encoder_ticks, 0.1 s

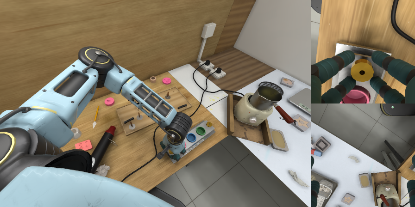R joints 35 136 -10 110 138 -104 -83, 271 -412 470, 0 0 -100, 0 100 0, 112, tips 19 -66 131, 19 66 131, -19 66 131, -19 -66 131. L joints 87 25 -116 118 -106 67 167, 323 52 50, -1 0 -100, 33 94 0, 19, tips 18 17 132, 19 -18 131, -19 -17 131, -19 17 131. Torso joints 683. Base. Head 26 51. Camera 120 32 627, 56 27 -78, 44 -90 0
2452,3599,1938,3301,3616,862,1109,112,19,-66,131,19,66,131,-19,66,131,-19,-66,131,3039,2338,725,3392,843,2815,3951,19,18,17,132,19,-18,131,-19,-17,131,-19,17,131,683,0,0,2048,2341,2634

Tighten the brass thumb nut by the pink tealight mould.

2452,3599,1938,3301,3616,862,1109,112,19,-66,131,19,66,131,-19,66,131,-19,-66,131,3039,2337,726,3393,843,2816,3959,19,18,18,131,19,-18,131,-19,-17,131,-19,17,131,683,0,0,2048,2341,2634
